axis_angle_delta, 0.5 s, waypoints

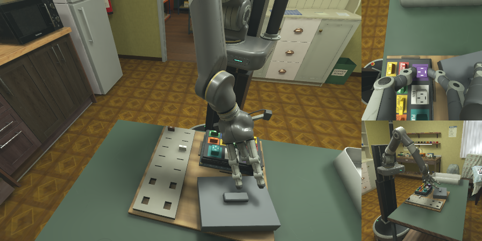R 464 274 95, -18 50 -85, 95 30 -2, 21, tips 0 -23 175, 30 123 158, 0 22 177, -30 126 156. Base. Camera 898 282 580, -61 -41 -68, -54 84 -1

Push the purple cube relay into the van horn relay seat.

position: 0.0 0.0 -1.1; rotation: -0.65 -0.47 -0.60 0.1; gripper: 0.6; thumb: 0.0 2.1 -0.9; index: 0.0 0.0 0.0; middle: 0.0 -3.2 -1.5; ring: 0.0 0.1 0.0
base: 0.0 0.0 0.0
